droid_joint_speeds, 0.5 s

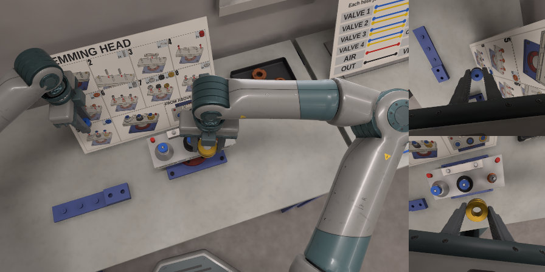R joints 113 41 -93 118 -69 92 -87, 499 -172 207, 0 1 -100, -27 -96 -1, 52. L joints 100 28 -85 87 98 -100 143, 658 143 185, 0 0 -100, 99 -12 0, 28. Torso joints 641. Base. Camera 233 -95 959, 37 -9 -93, -24 -97 0

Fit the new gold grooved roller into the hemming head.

[-0.18, 0.12, -0.08, -0.21, -0.23, -0.04, -0.35, 0.67, 0.00, 0.00, 0.00, 0.00, 0.00, 0.00, 0.00, 0.82, 0.001, 0.000, 0.000, 0.000]
